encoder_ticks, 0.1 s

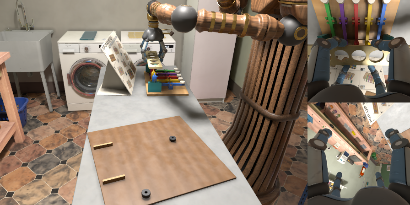R joints -51 115 59 89 -89 -95 -134, 773 -207 615, 57 3 -82, -1 100 3, 195, tips 0 -110 179, 109 0 179, 0 109 179, -109 0 179. L joints -11 94 -91 82 95 -90 38, 537 -294 179, 0 1 -100, -58 81 1, 105, tips 0 63 178, 62 1 179, -1 -62 178, -62 -1 178. Torso joints 315. Base. Camera 897 1077 611, -23 -85 -46, -97 25 3
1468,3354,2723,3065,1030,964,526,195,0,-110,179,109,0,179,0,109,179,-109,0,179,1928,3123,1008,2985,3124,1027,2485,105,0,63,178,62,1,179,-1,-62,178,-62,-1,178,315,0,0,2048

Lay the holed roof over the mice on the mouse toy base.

1470,3357,2722,3059,1028,962,529,195,0,-110,179,109,0,179,0,109,179,-109,0,179,1914,3110,995,2974,3112,1048,2485,90,0,50,176,43,-5,175,4,-44,175,-43,6,174,311,0,0,2048
